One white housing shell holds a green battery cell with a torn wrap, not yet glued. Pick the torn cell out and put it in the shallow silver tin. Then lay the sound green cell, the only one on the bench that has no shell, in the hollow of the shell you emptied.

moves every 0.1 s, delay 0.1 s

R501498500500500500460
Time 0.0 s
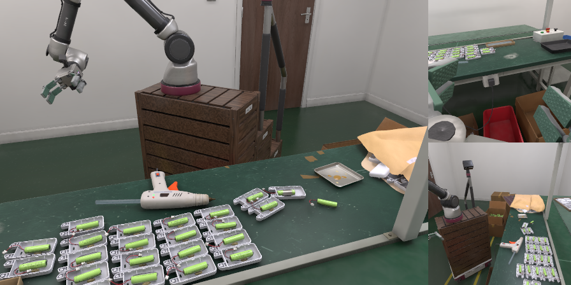C526 R366586519509528404406534501112

R510499496501499502460
R523500489503497504460
R536502482505496507500
R545503478506494509500
R549503476507493510460
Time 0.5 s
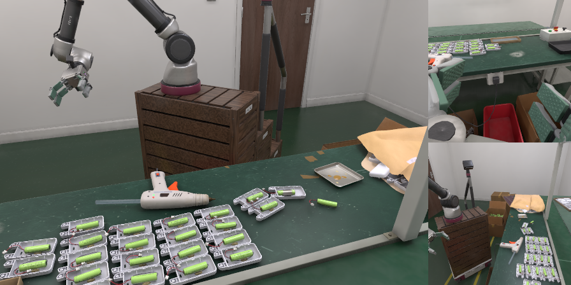C526 R376587513511533406404527498089

R550503475507492511460
R551503475507491511460
R551503475508491511460
R550503475508490511460
R550504475507490510478
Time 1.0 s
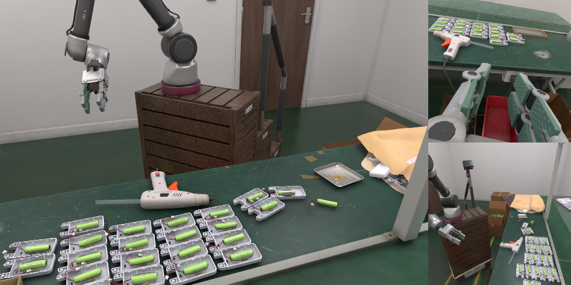C526 R402589500516548414401508486025

R550504475507489510500
R551504475508488511500
R551504475508488511500
R551504476507487510500
R551504476507487510500
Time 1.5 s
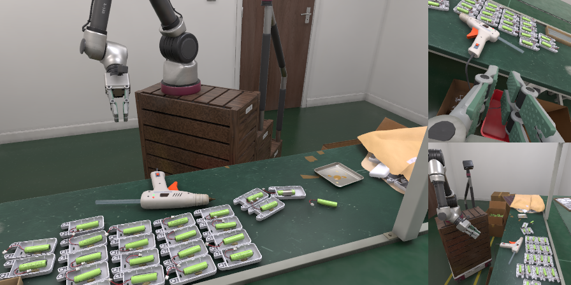C526 R428593487522563425406492466016

R551505476507486510500
R551505476507485509500
R550505476507485509500
R551505476507485509500
R551505477507485508500
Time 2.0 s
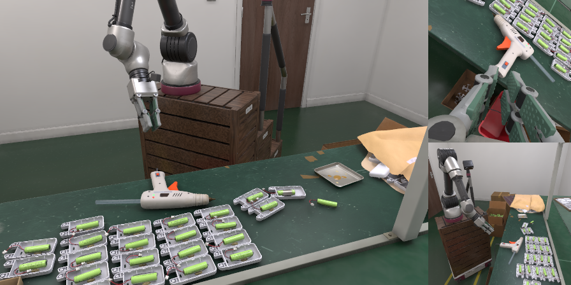C526 R454596474527576441420483442016

R551505477507484507500
R551505477507484507500
R551505477506484507500
R550506478506484506500
R550506479506484506500
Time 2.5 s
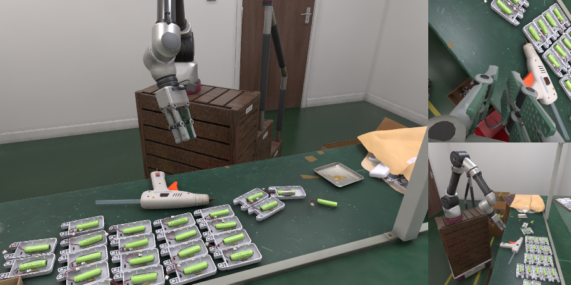C526 R481600461531586460444483419016

R550505478505484505500
R550505478505484504500
R549507479505484504500
R548507479505485503500
R548508479505485502500
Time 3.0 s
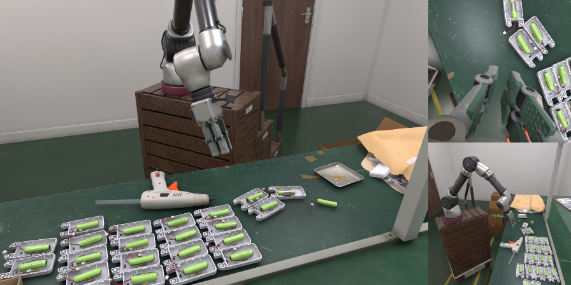C526 R507604449533592479472489405016

R547509479504485501500
R547510479504485500500
R546510479504486500500
R544512480504487500500
R538512483503489499500
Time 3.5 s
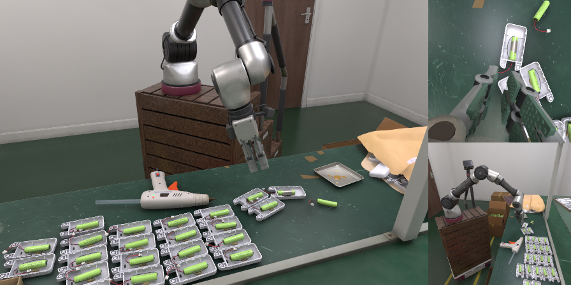C526 R533610438533594497498497400016

R530511487502493499500
R518506492500496499500
R507501497
hold
hold
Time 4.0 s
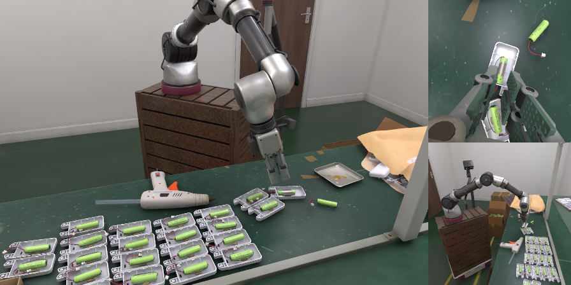C526 R544614432534594503508500400016

hold
R500498501
hold
R500497502
R499496502
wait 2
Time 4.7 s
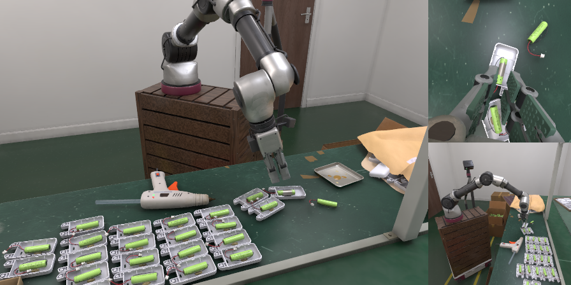C526 R544614433534594502507500400016

hold
R508504501
R517510502
R521514502
R519514502500500499500
R513514502
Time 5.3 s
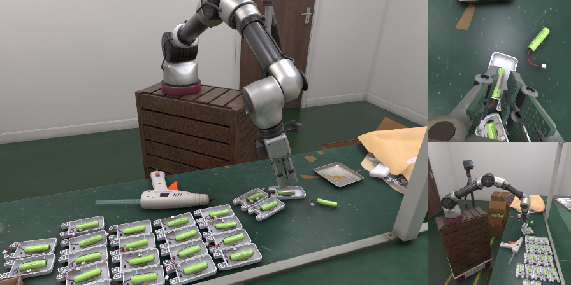C526 R550619433534594503508500400016

R507513502
R503511501
R501508501
R500504501
R500501501500500500500
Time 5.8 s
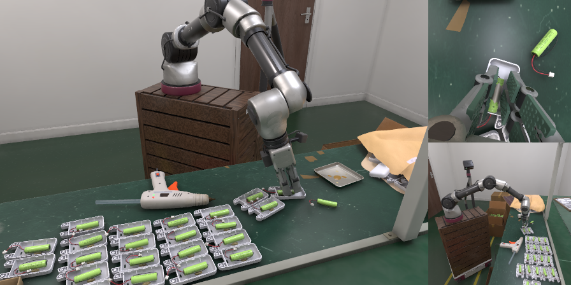C526 R553625433535594503508500400016

hold
hold
R500500502500500500492
R500499501500500500492
R500499501500500500492
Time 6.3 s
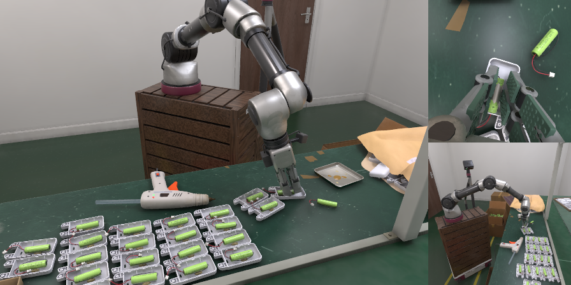C526 R553625433534594503508500400016

hold
hold
R500499501500499499493
R500495501500499499493
R500487501499500500493
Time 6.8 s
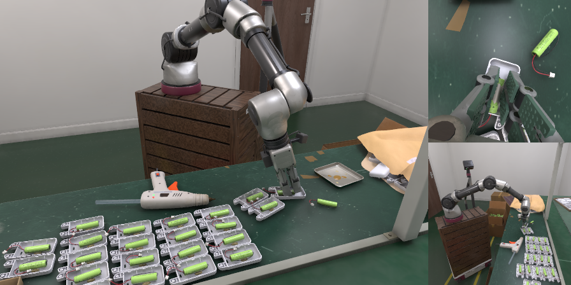C526 R553625433534594503508501400013

R502480502
R505477504500500500500
R505483504
R503490503
hold
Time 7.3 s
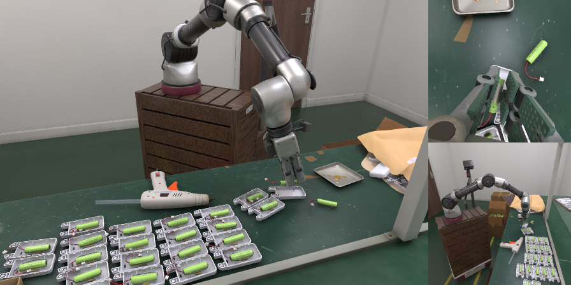C526 R555617434534594503508500400013

hold
hold
R511498505500501500500
R524498511500502500500
R536498516499502500500
R542498518499503500500
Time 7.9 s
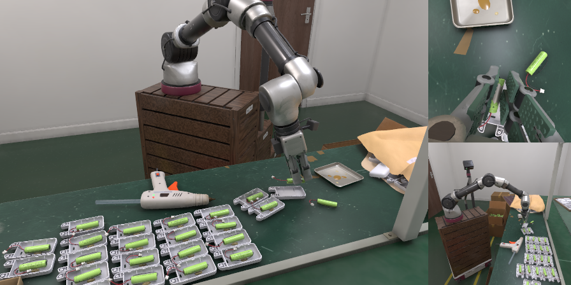C526 R562617436534594503506501400013

R545498519500503500500
R545498519500504499500
R545498519500504499500
R544498519499504499500
R541500518499503500500
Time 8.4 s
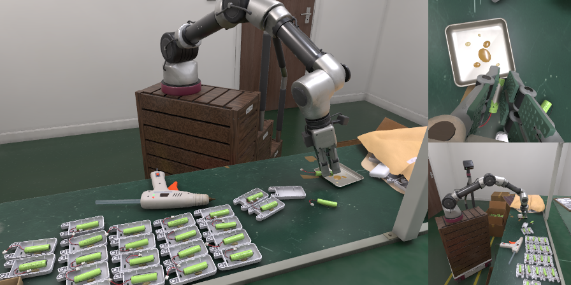C526 R586617446534594500500500400013

R535503516500502500500
R526508512500502499500
R517512508
R508513504
R502512502
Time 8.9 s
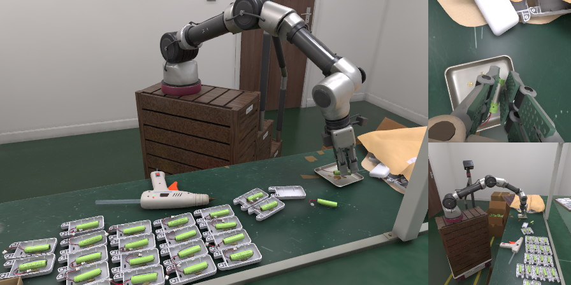C526 R600622452535594499496500400013

R499506501
hold
hold
R500498502
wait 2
R499498502
hold
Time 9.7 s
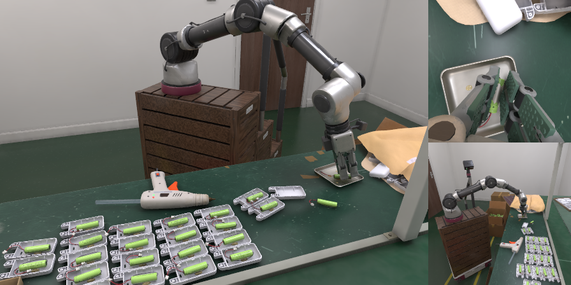C526 R601625452535594499496500400013

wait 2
R500498501500500500510
R500498501500500500504
R499492500
R497482498500501500500
R487477489500505499500
R474480476499509499500
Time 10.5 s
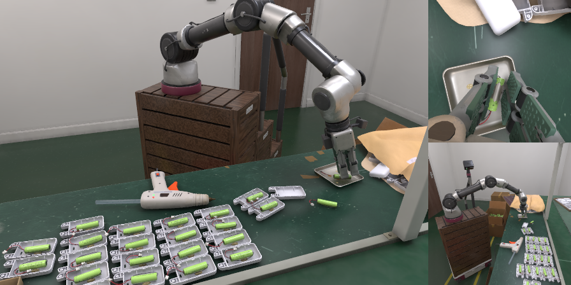C526 R600622452535594499496500400017

R463488466499512498500
R459494463500513497500
R459497463500513497500
R462497465499513498500
R467497471499510499500
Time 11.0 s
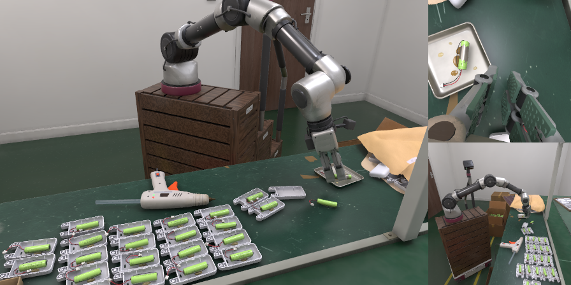C526 R582617435538592491475501403017

R474498478499506499500
R483498486499503500500
hold
hold
R500498501
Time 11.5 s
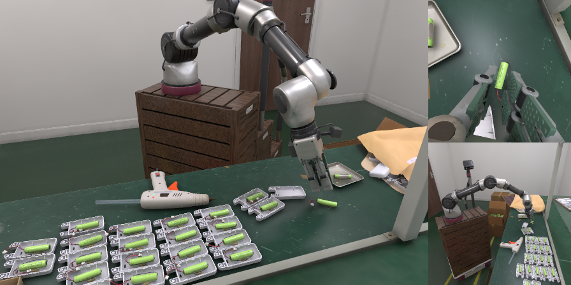C526 R571616424538592486465500406017

hold
R503501499
R510507495
R514512494
R513514494
R508513497
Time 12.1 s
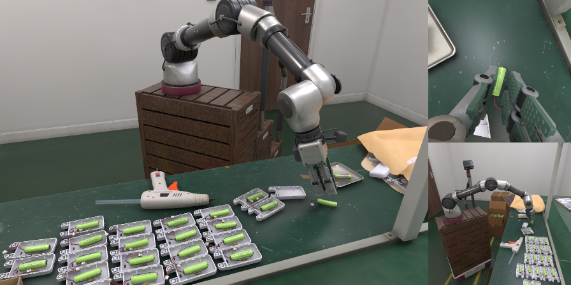C526 R574620422537592486465500406017

R503512500
R500508501
hold
hold
R500497501
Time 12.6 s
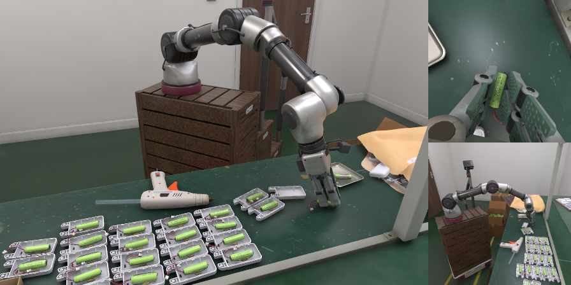C526 R577626421537592486465500406017

hold
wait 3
R499498500
hold
hold
hold
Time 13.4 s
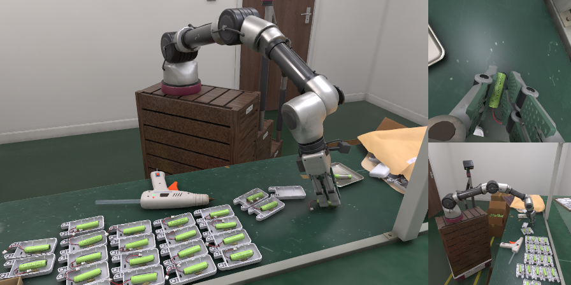C526 R576625421537592486465500406017

hold
hold
R500498501500500500491
hold
hold
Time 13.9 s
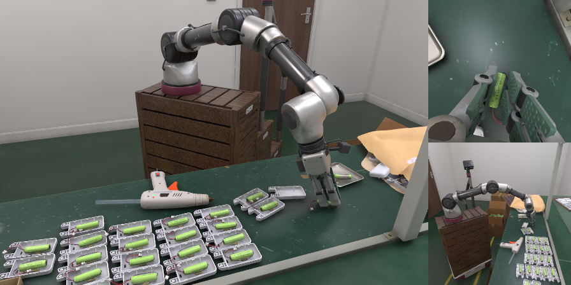C526 R577625421537592486465500406017

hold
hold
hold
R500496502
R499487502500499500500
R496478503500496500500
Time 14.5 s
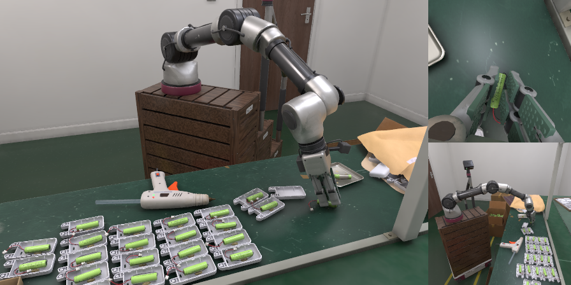C526 R577625421537592486465500406013

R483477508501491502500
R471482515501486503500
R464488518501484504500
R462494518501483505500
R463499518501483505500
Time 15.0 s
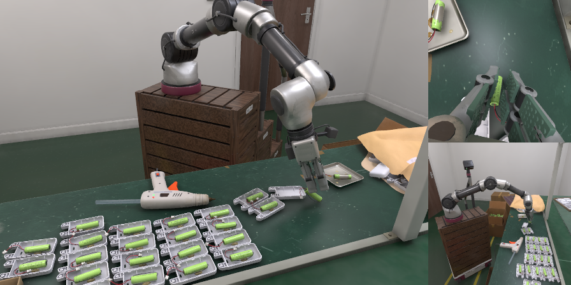C526 R566617425536593493482499402014

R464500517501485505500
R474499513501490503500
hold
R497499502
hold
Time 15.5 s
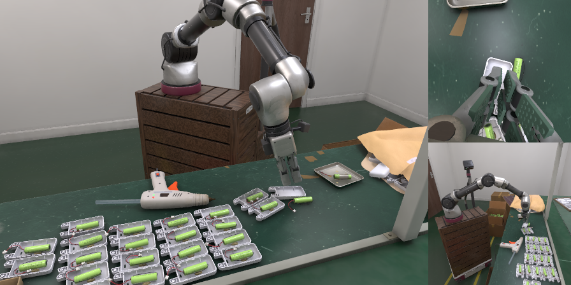C526 R552617432532595501503500400007

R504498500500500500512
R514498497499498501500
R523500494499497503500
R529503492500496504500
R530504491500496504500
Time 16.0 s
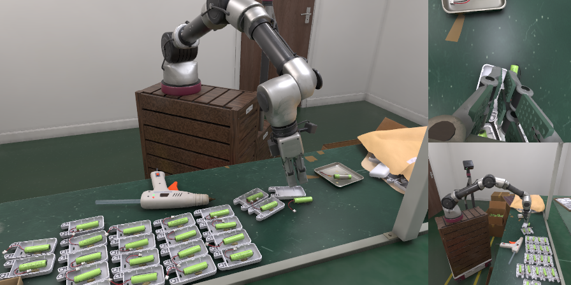C526 R557617430530595501506500400007

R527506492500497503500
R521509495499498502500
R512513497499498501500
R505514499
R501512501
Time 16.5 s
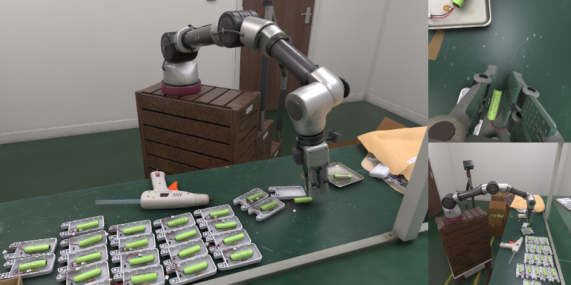C526 R570622426524597503511500401019

R500507501
hold
hold
R500498501
hold
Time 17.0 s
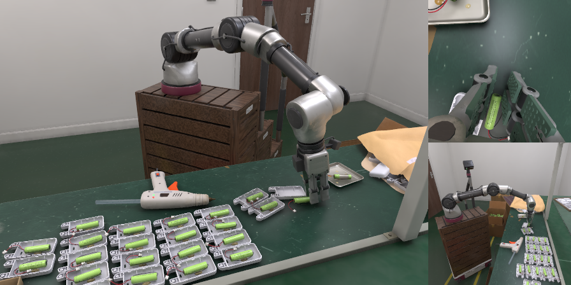C526 R570626426524597503512500401019

R499498502500500501489
R499498502
R500498501500500500500
hold
hold
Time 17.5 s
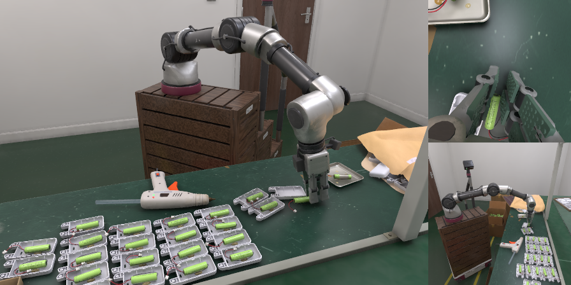C526 R570626426524597503512500401014

hold
R499494502
R499485502500500499500
R496479504500501497500
R488481512500503494500
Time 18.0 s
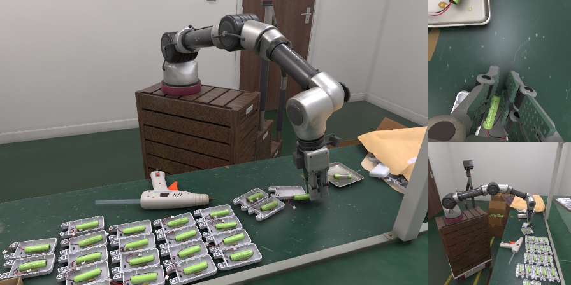C526 R570623426525597503511500401013

R482486518500504492500
R482491518501503493500
R487496514
R494499508501500499500
R498498503
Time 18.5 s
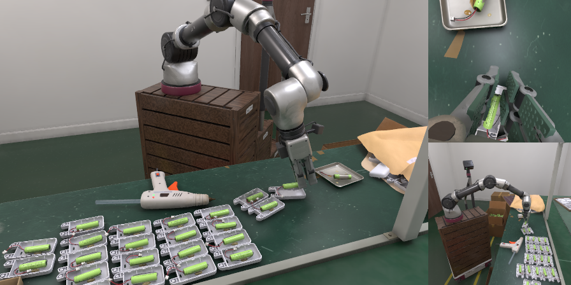C526 R563619434534594502507500400013

hold
hold
R500504501
R500510501
R500511501
R499507500
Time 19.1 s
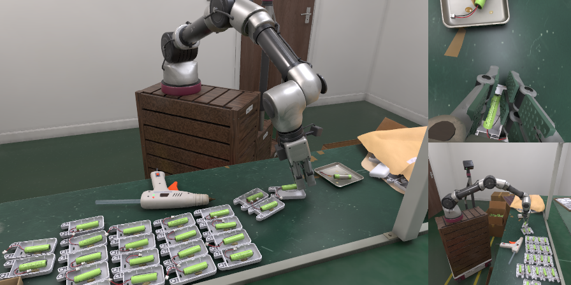C526 R563621434535594503507500400013

R499503500
hold
hold
hold
R500498502500500500510
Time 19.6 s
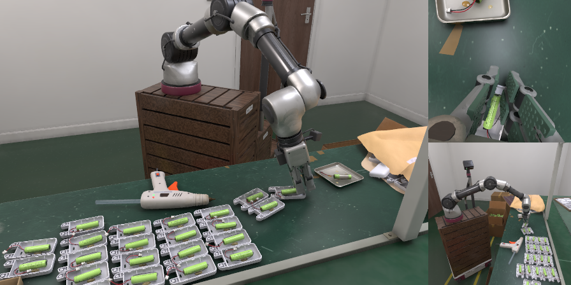C526 R563624433535594503507500400013

R500498502500500500504
R500495501
R499490501
R499486501
R500485501
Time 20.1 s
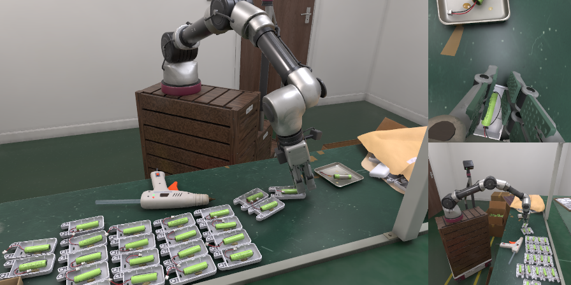C526 R563622433535594503507500400017

R500488501
R500493501
hold
hold
hold
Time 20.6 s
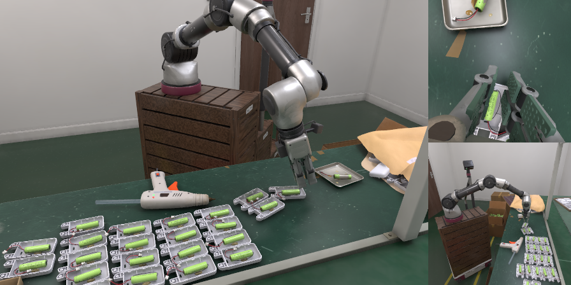C526 R563618433535594503507500400017

R498486505500500500540
R495473509500500500540
R492463514499500500540
R490462518500500500540
R489463521500500500540
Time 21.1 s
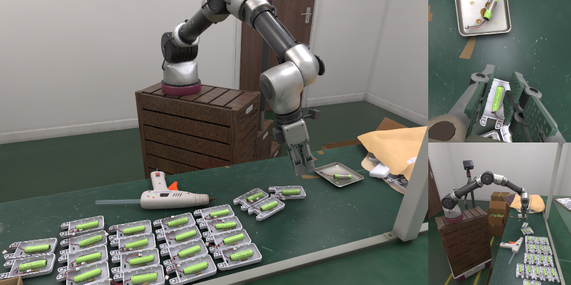C526 R560608437535594502507499400034

R488468521500500500524
R489475518
R492481514
R496489509
hold
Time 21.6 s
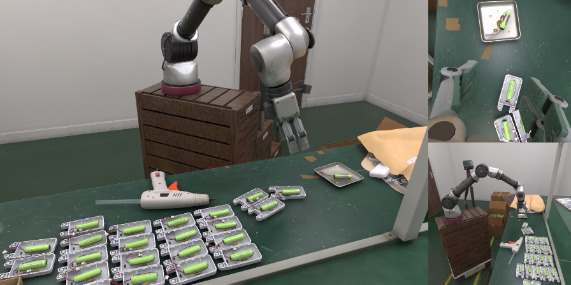C526 R555595446535594502507499400070

hold
hold
R499498501
hold
hold
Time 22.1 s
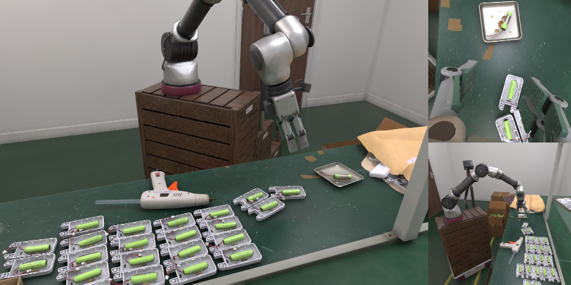C526 R555595446535594502507500400070

hold
hold
hold
hold
hold
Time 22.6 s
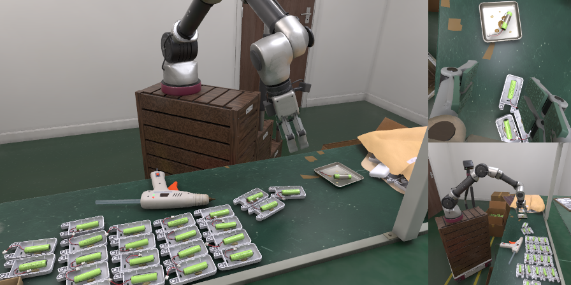C526 R555595446535594502507500400070

done
